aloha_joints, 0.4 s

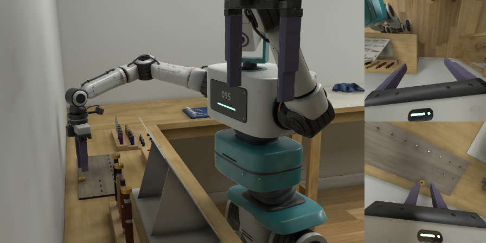R joints 108 62 -123 82 102 -75 12, 490 -443 72, -1 1 -100, -6 100 1, 35. L joints 150 4 112 46 29 115 128, 383 485 508, 0 0 -100, 0 100 0, 128. Torso joints 389. Base. Camera 770 1033 635, -41 -87 -27, -90 43 -2
[2.615, 0.074, 1.962, 0.803, 0.506, 2.001, 2.235, 1.00, 1.890, 1.076, -2.142, 1.426, 1.774, -1.317, 0.216, 0.27, 0.389, 0.000, 0.000, 0.000]

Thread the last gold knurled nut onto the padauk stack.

[2.614, 0.076, 1.962, 0.795, 0.506, 2.005, 2.237, 1.00, 1.823, 1.077, -2.114, 1.387, 1.750, -1.281, 0.266, 0.27, 0.388, 0.000, 0.000, 0.000]
